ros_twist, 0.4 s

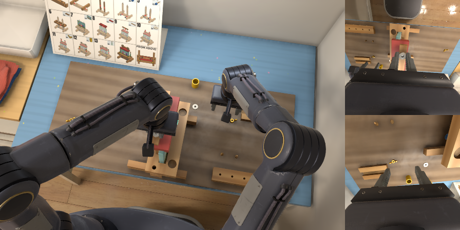R 543 -179 118, 0 1 -100, 2 100 1, 68. L 369 9 305, 0 1 -100, 1 100 1, 17. Base. Camera 110 -91 1166, 34 7 -94, 18 -98 -1

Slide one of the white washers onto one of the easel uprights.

right_twist: {linear: {x: 0.000, y: 0.000, z: 0.000}, angular: {x: 0.00, y: 0.00, z: 0.00}}
right_gripper: {position: 0.068}
left_twist: {linear: {x: -0.002, y: 0.002, z: -0.027}, angular: {x: 0.00, y: 0.00, z: 0.00}}
left_gripper: {position: 0.000}
cmd_vel: {linear: {x: 0.000, y: 0.000}, angular: {z: 0.000}}
